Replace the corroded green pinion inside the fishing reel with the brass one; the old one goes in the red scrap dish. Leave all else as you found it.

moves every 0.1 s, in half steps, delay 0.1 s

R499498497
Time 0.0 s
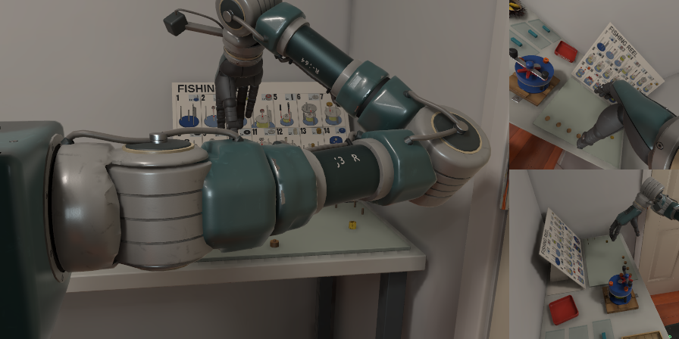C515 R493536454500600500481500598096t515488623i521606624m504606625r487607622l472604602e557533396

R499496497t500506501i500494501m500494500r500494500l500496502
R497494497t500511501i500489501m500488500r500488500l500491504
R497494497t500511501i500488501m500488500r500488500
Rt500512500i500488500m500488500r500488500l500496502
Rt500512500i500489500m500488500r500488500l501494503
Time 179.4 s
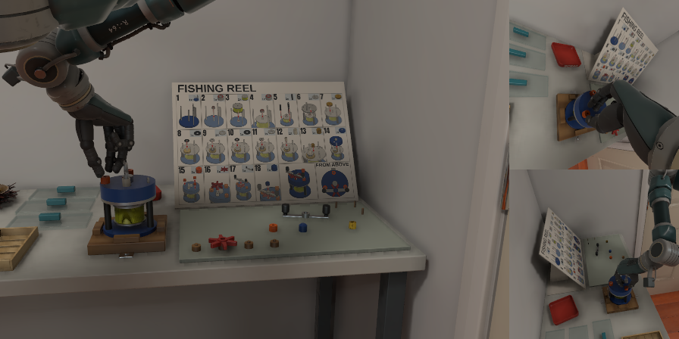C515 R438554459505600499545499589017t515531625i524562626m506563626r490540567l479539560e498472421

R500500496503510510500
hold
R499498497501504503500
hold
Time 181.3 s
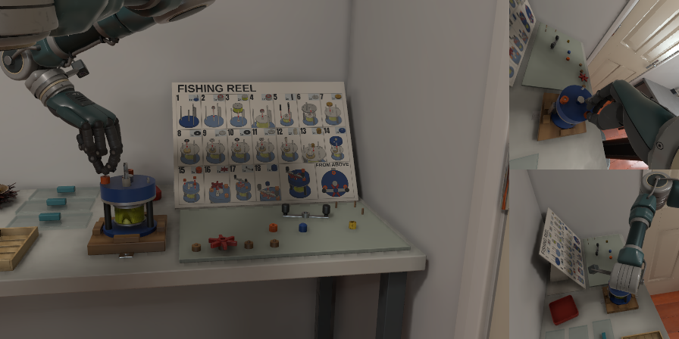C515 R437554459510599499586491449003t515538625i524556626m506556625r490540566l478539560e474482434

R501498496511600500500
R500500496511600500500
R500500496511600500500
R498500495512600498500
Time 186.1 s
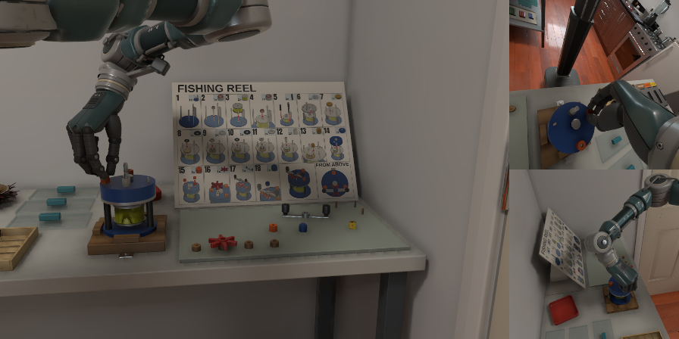C515 R437556459509600499467502406003t514537624i522558625m505552622r490540566l478539560e488488429

R501508498486374498500t501502500m498509506e413470534
R503508499486372498500t501504500i499496499m498513507e428460523
R502508501487372499500t501505500m498517508e438452516
R503508499487374499500t501506500i501498499m500520508e456456508
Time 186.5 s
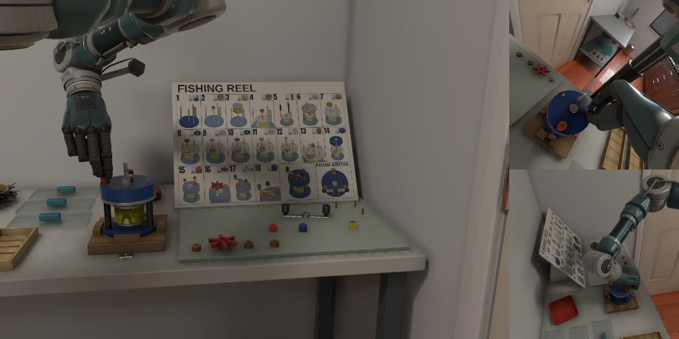C515 R437556459509600499551495414000t515538625i520555626m504551622r490540566l478539560e474480434

R503510499487374499500t501505499i502501499m501520507e476462501
R503510497486372498500t501502499i504504500m503520507
R503512497486372498500
R505512498487374499500
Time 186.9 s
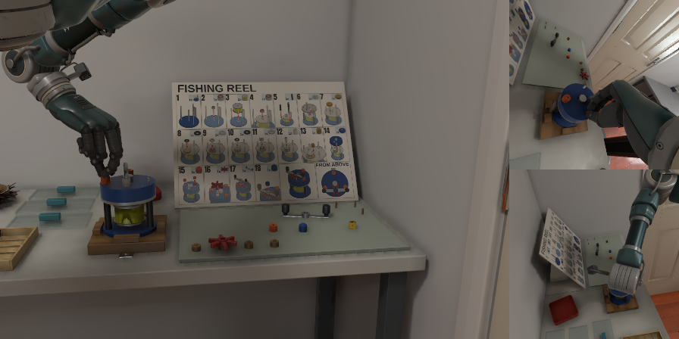C515 R436556460509600498599491486002t515542624i523557625m505560626r490540566l478539560e472472433

R504510500487374499500t498493501i497499500m499489496
R508508497487372501500t497487502i497498500m498485494e575488470
R503508493486372503500t496486501e607514459
R500506489486372503500t494488502e623534446
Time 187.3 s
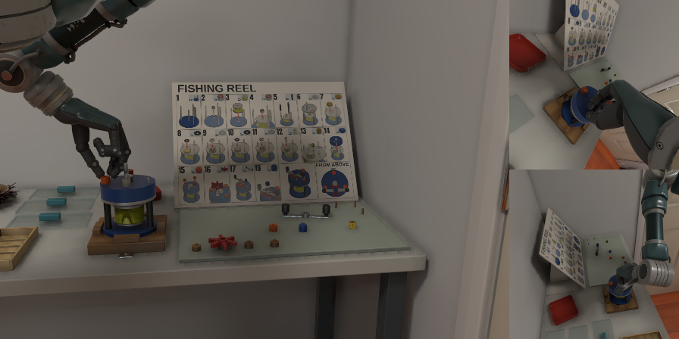C515 R437556461509600499574494567004t518536624i521557625m504553624r490540566l478539560e487469427

R500506489487374501500t493494501e624532433
R499502491488376502500t496507500
R496498494490380503500t502511499
R494496493493400501500
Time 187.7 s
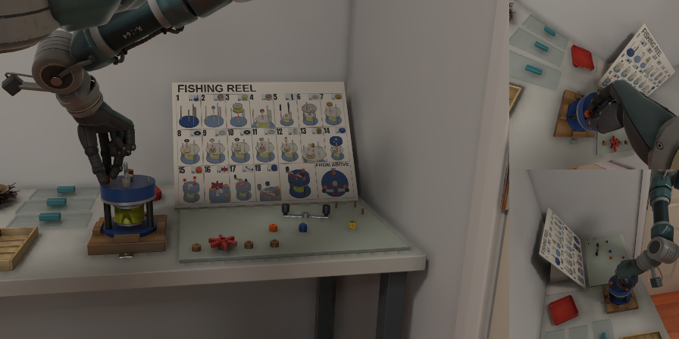C515 R438557459510599497498503600008t511531626i521558626m504551623r490540566l478539560e508473414

R495496496497440503500t504509497
R497494497499474502500t505512496i500495499e522510479
R497490497t506515494i500493498
R497486497t506516494i499490497e510510491
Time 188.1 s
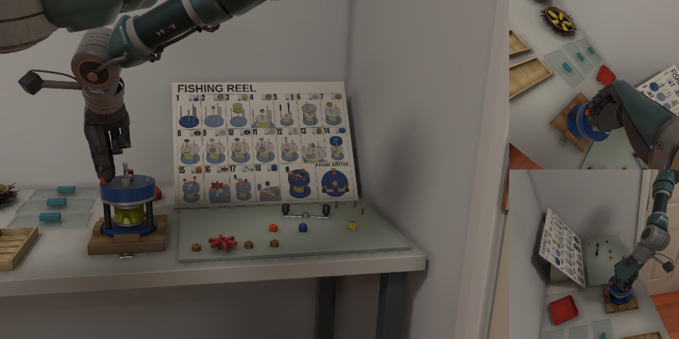C515 R437557459510599499461505592004t513536624i522560627m504551623r490540566l478539560e513474408

Rt506516494i498487495
Rt506514496
hold
hold
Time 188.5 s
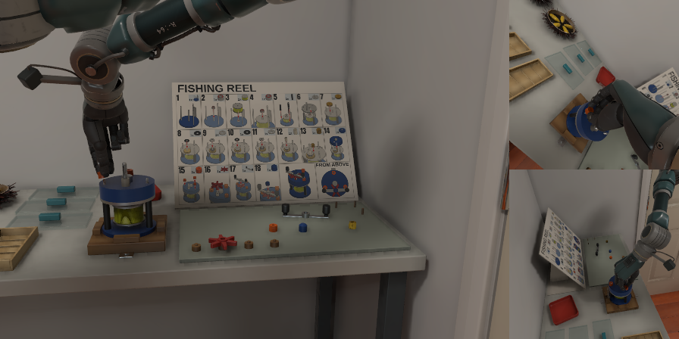C515 R437555459510600499461505592003t515539624i521562627m504551623r490540566l478539560e514475408

R501498498503534503500t500499500i500492498e500524504
R503496497506568507500t499500500i500499500
R503498497508586507500t499500499i500501500m500501500
R501496498506588507500t500501499i500503500m500502500
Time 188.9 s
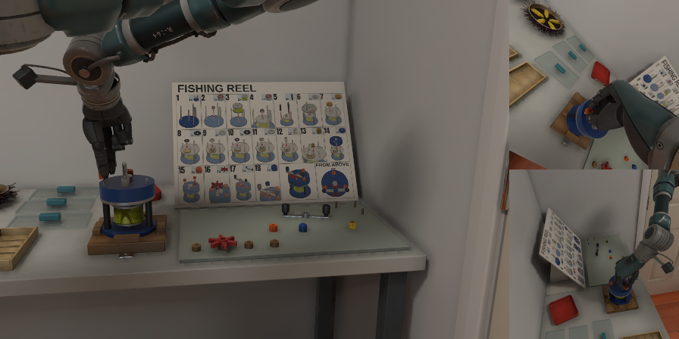C515 R438555459506600499489502599006t515536625i521562627m504551623r490540566l478539560e511478411

R498498499506588507500t501500499i499503500m500503500
R498498499504582506500t500498500i499503500m499503501
R499500497503554503500t500497500i499503500m499504501
Rt500496500i501500499m500506501
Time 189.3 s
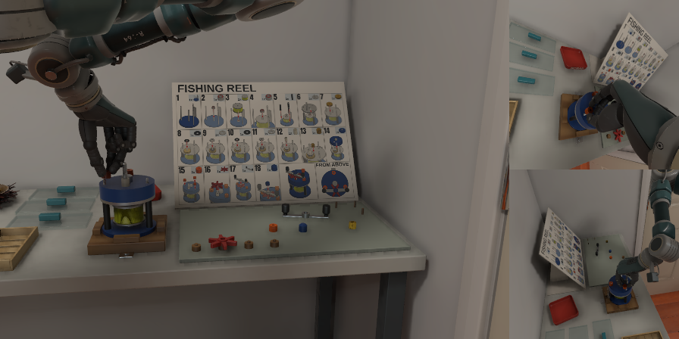C515 R438555459500600500546500589010t515535624i520566627m503554623r490540566l478539560e502480420

Ri503497499m502506501
Rm502505501
Rt500499501i502498500m502503501
Ri501498500m501502501
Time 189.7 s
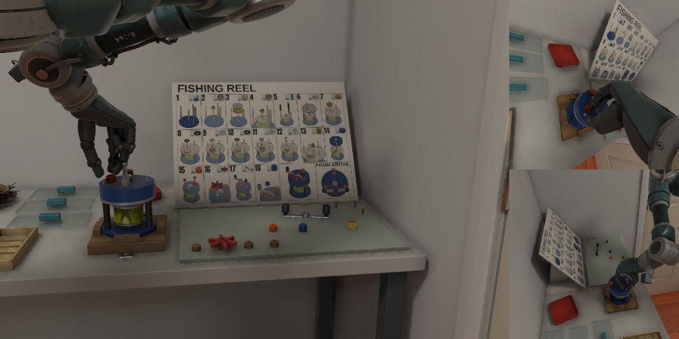C515 R438555459500600500549500587016t515532624i523564626m505561625r490540566l478539560e502480420

Rt500499500
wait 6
R496498499
hold
hold
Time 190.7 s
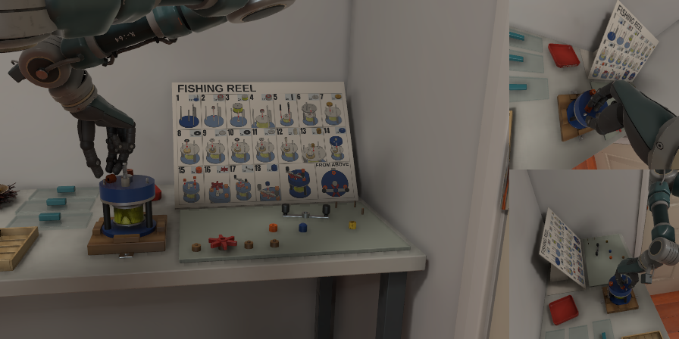C515 R438555459500600500549500587017t515531624i523563626m506562625r490540566l478539560e502480420

hold
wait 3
R497506497
R495514496
R493516495
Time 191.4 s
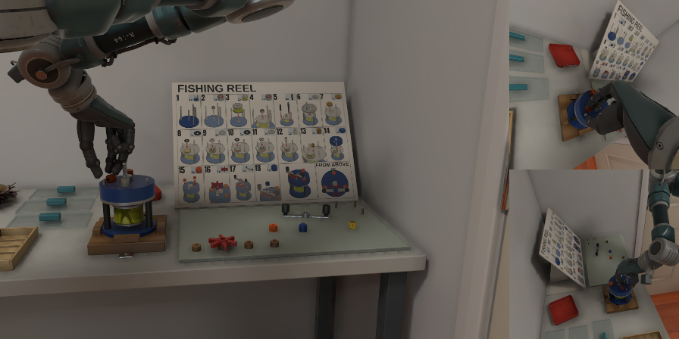C515 R437556459500600500549499587017t515531624i524562626m506562625r490540566l478539560e501481420

R494514493m501501500
R496514494i500500499
Ri500500499m501502501
hold
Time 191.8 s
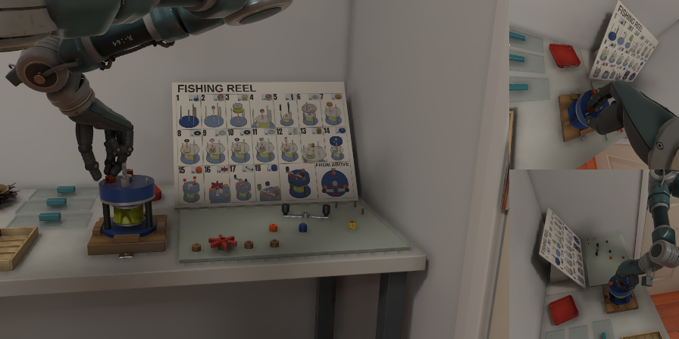C515 R437556459501600501549498587017t515531624i524563625m506561624r490540566l478539560e501481421

hold
hold
Rm501503503
Rt500502500i500499500m501501502
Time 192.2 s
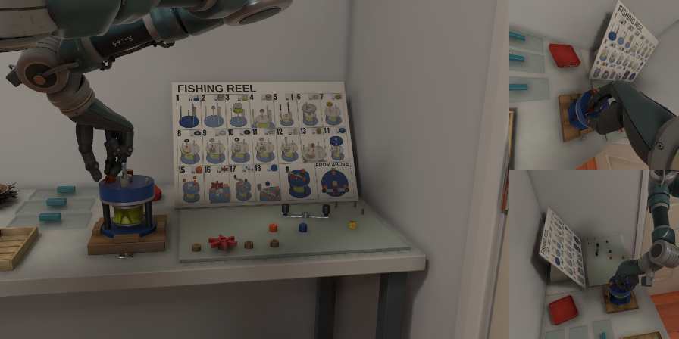C515 R437556459501600501549498587016t515531624i524563625m506561624r490540566l478539560e501481421

Rt500504501i500497501m500498502
R496512494t500504500m500498501
Rt500505500i499495500m500498501
Rt500505500i499492499m501499502
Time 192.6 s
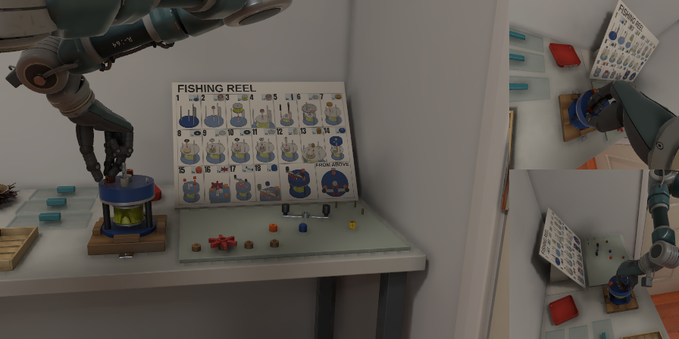C515 R437557459501600501549499587009t515535624i525562626m506556623r490540566l478539560e501481421

Rt500505500i499492499m501499502
Rt500505500i499491499m501499502
Rt500505500i499491499m500498502
Ri498492499m500498502
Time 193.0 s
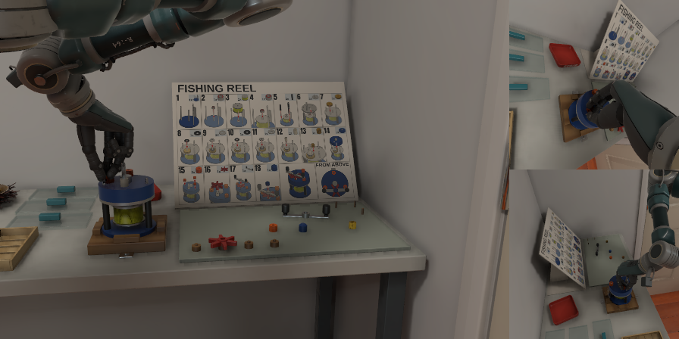C515 R437557459501600501549499587000t515541625i525557627m506552624r490540566l478539560e501481421

Rt500504499i498494498m500501501r500500499
Rt500506498i498493498m500501500r500500498l501500498
Rm500501500r500500497l501500497
Rt500507498i498492498m500499500r500500497
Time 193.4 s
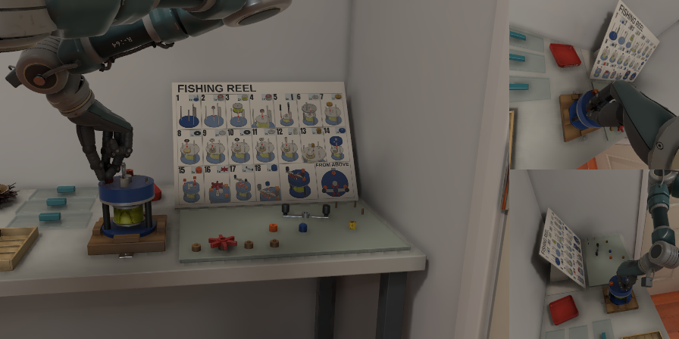C515 R437557459501600501549499587000t515543624i525555627m506551624r490540564l479539558e501481421

Rt500508497i498492497r500500497l500500497
Rr500500497
R500510494497496501500r500500497l500501498
R500508494497470501500t500507498l501501498e525494480
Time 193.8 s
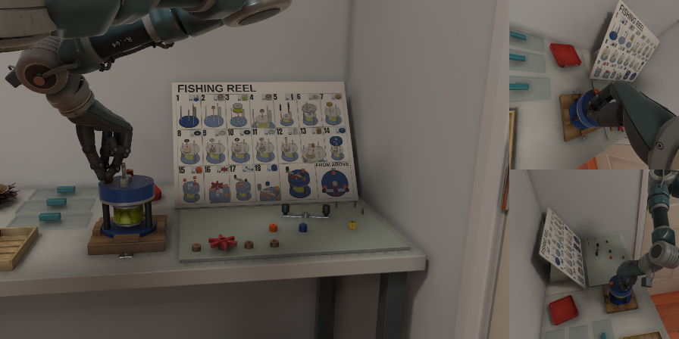C515 R437557459500600501548499588000t515544624i525553626m506550624r490540560l479539555e501481421

R500508494498440499500r500501498
R500508494498424499500l500501498
R500506494497422501500
R500504494497430501500r499501499
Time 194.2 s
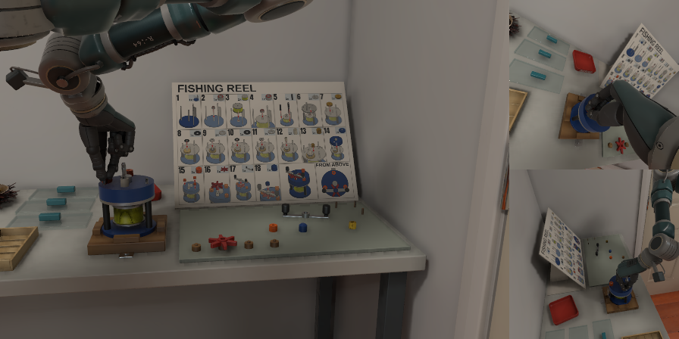C515 R437557459500600500505500600000t516544624i525553626m506550624r490541559l479541553e511480412

R500502496500440500500
R497500497500448500500r500501499
R497498497500454500500i497495498r500501499
R497498497499470502500
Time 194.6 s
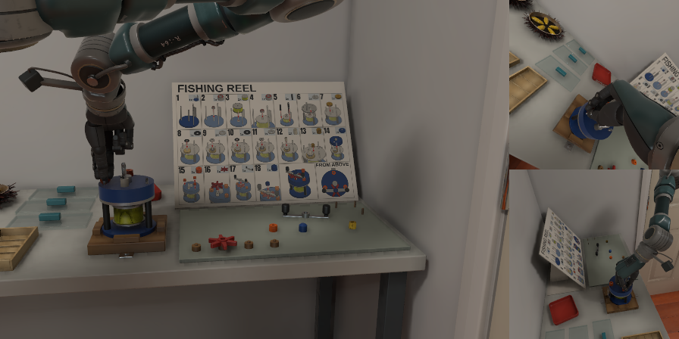C515 R437556459501600500468500595000t516544624i525552626m506550624r490542558l479541552e517480405

hold
R499500497
R499500497500500500500
hold
hold
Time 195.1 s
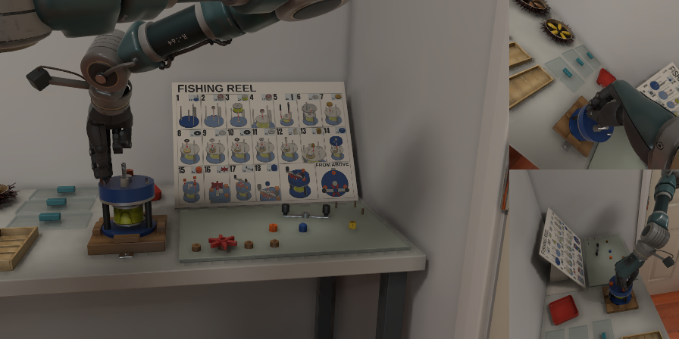C515 R437556459500600500462500593000t515544624i524553626m506550624r490542557l479541552e518480404

hold
R499496497
R499488497t500503499i499496499m501500501r500500501l500500501
R499478497r500500502
R499470497l500500502
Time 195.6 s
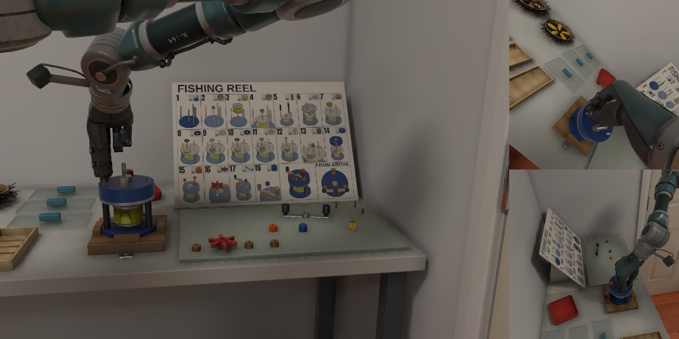C515 R437555459500600500462500593000t516544624i525553626m506551625r490542558l478541553e518480404

R497466497r500500502l501499502
R496464499r500499502l501499502
R496476499t500503499r500499502
Rl500500501
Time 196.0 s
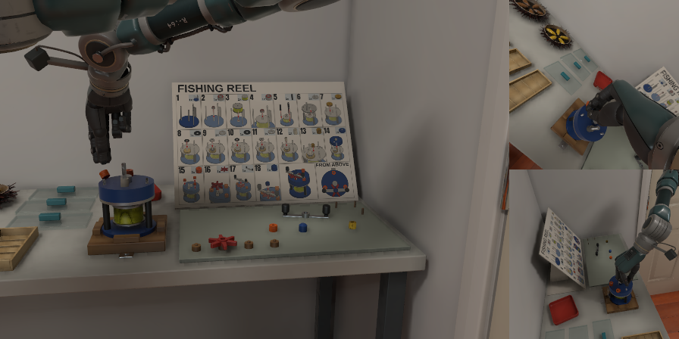C515 R437548459500600500462500593000t516543625i524552626m507551625r490541561l479540555e519477402

Rr500500501l500500501
Rr500500501
hold
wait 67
R498498499500504500500
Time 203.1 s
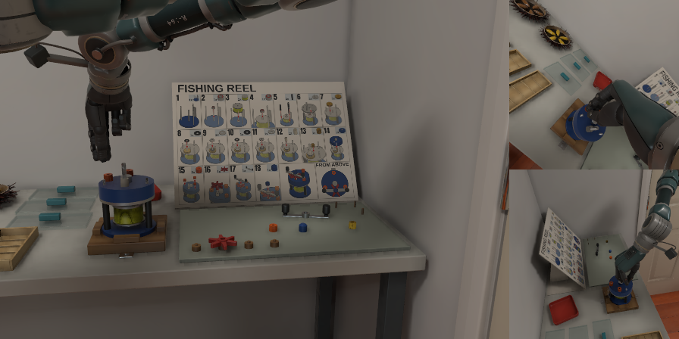C515 R437548459500600500462500593000t516543625i524552626m507551625r490541562l479540556e519477402

R498502506500526500500t500502499i499499499m500501499r500500501l500500501
R495508513501550498500t500496500i500504500m500506500r500500502l500500502
R494510515501564498500t500490500i501512501m500510500l501499503
R493508517501566498500t500488500i501510500m500510501r500500502
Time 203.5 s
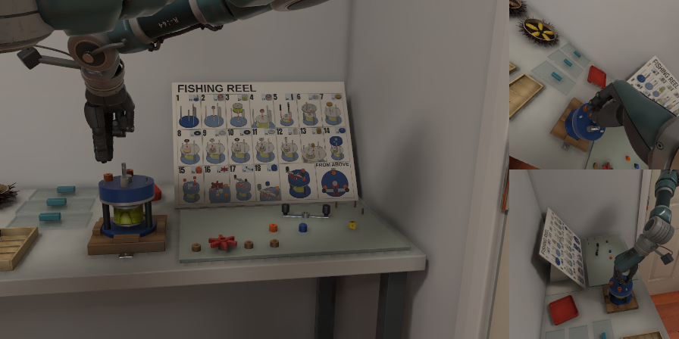C515 R437549461500600500490500599003t515539624i524556626m507557625r490541564l479539558e514477408

R496506516500568500500i500506499l500500501e447492550
R494506515503568499500i499502499r500499501
R496508516503568499500
R494508515501562498500r500500501
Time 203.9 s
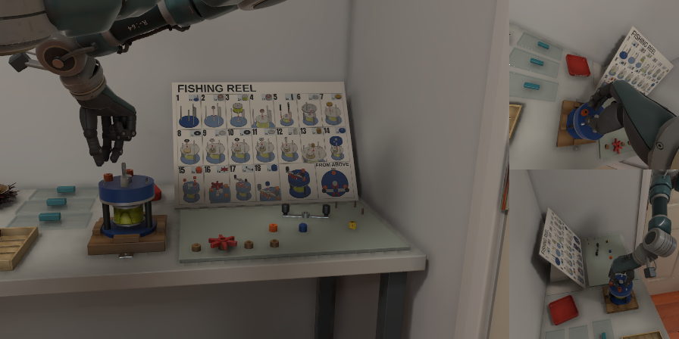C515 R436551465500600500537500593017t515531624i524563625m507563626r490540566l478539559e502477419

R496506509500540500500
hold
hold
hold
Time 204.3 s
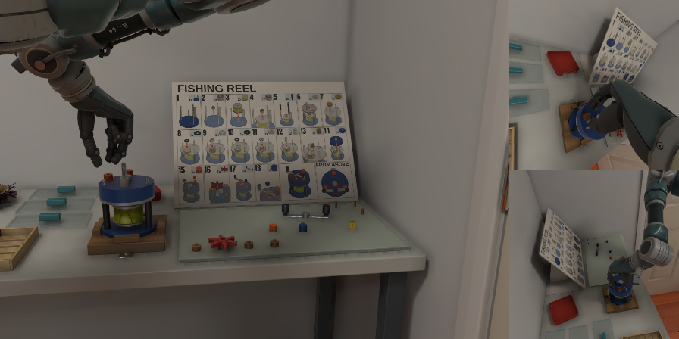C515 R436552466500600500552500585017t516531624i524563625m507563626r490540566l478539559e498477422

hold
hold
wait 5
R500514494
R504530489
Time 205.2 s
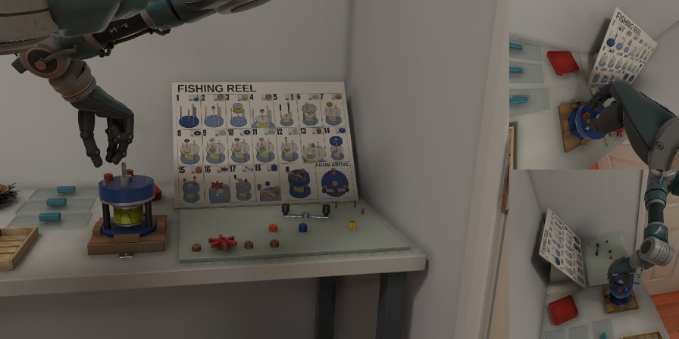C515 R436552466500600500552500585017t516531624i524563625m507563626r490540566l478539559e498478422

R504536491
R500526494
R499514497
hold
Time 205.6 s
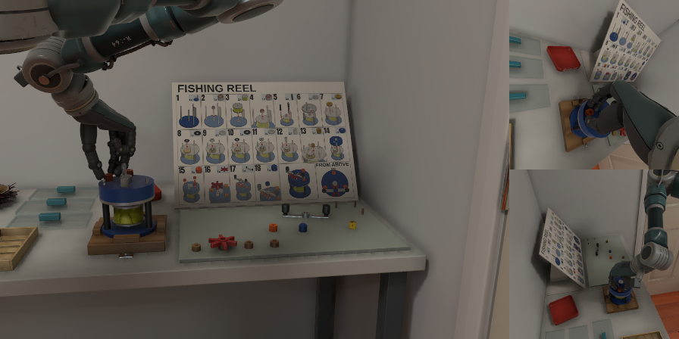C515 R436558465500600500552500585017t516531624i524563625m507563626r490540566l478539559e498481423

hold
hold
Rt499505500i500496500m500494500
hold
Rt500505500i500495500m500494500
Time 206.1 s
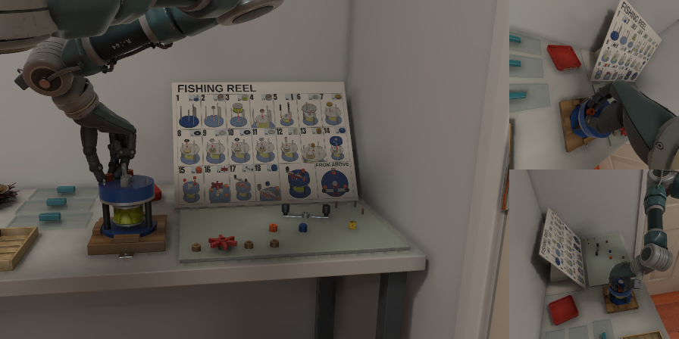C515 R437559465500600500552500585011t515534624i524560625m507559626r490540566l478539559e498481423

Rt501500500i500495500
Rt500503499i500499500m500498499
Rt501508498i499499499m499497498r500500498l501500499
Rr500500497l501500497
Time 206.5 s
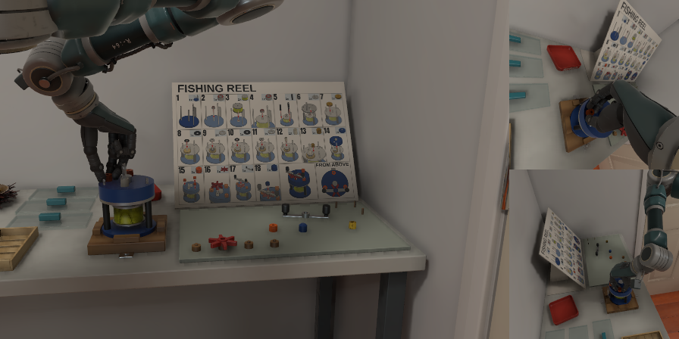C515 R437558465500600500552500585009t515534625i524559626m506557626r490540566l479539559e498481423

R497500497t500508498i499497499m500496499r500500497
Rt500506498r500500497l500500498
Rt500506498r500500497l500500498
Ri500496499r500500497l500500498
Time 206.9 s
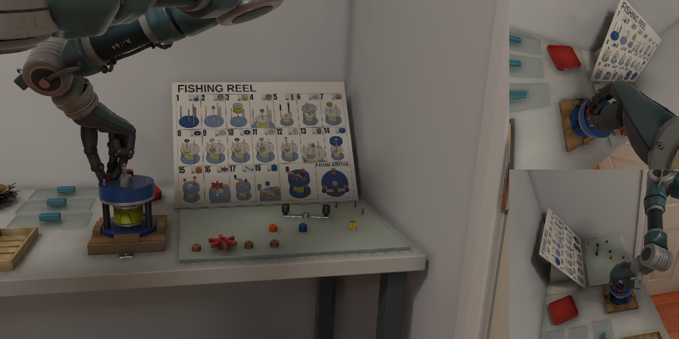C515 R436559465500600500552500585008t515535624i523559626m507557626r490540562l479539556e498481423

Rt500507498r500500497l500501498
Rr500501498l500501498
Rm499496498
Rr499501499l500501499
R499492497
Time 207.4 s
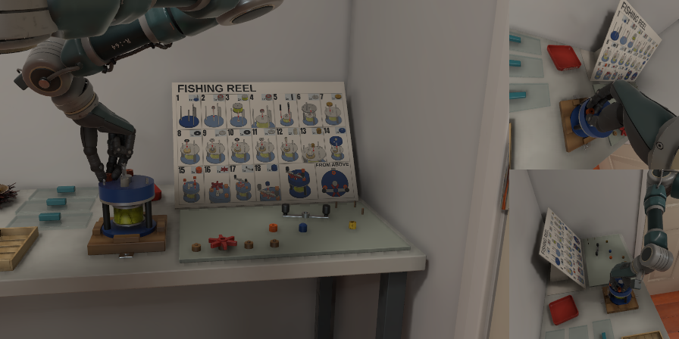C515 R436559465500600500552500585008t515535624i524558626m506556626r490541559l478541553e498481423

R499478497r500501499
R507456499
R522432500
R547430502
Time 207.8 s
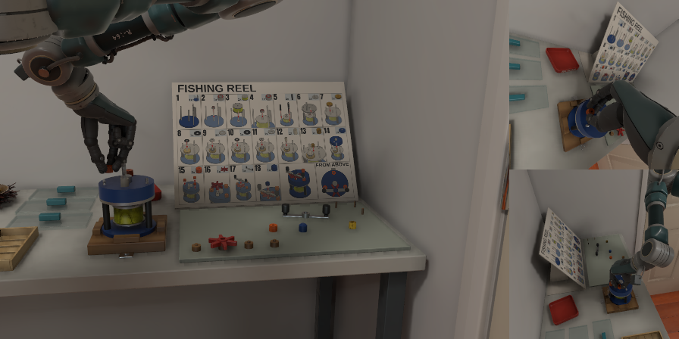C515 R438551465500600500552500585008t515535624i524558626m506556626r490542558l478541553e501477420

R579446502
R602476503e580496424
R613500504e578510419
R608524505
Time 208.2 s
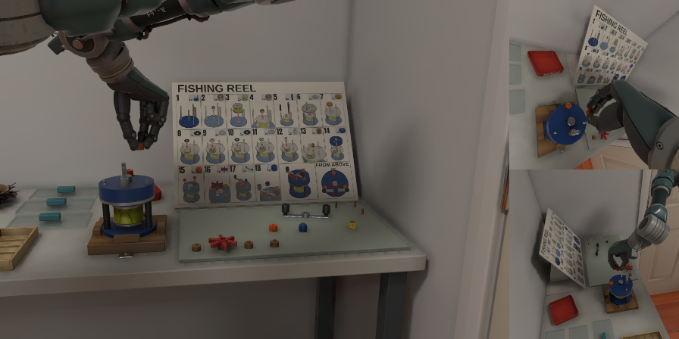C515 R458544466500600500552500585008t515535624i524558626m506556626r490542558l478541553e516476406

R604542505
R597556505
R592566502
R587572503
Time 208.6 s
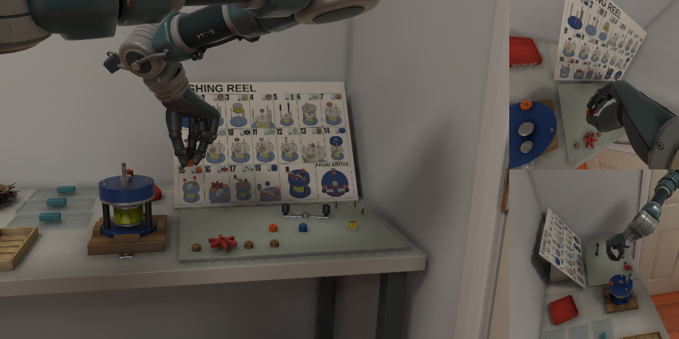C515 R478555467500600500552500585008t515535624i524558626m506556626r490542558l478541553e525483393

R587574503
R583576503
R576580503
R558580500t499507498i499496499m500497499l500500499
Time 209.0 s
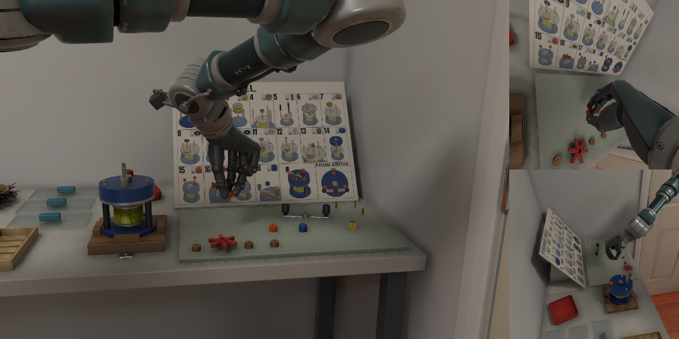C515 R496571468501600500552500585007t515535624i524558626m506556626r490542558l478541553e529488387

R535572499
R513554499
R503536499
R499518497
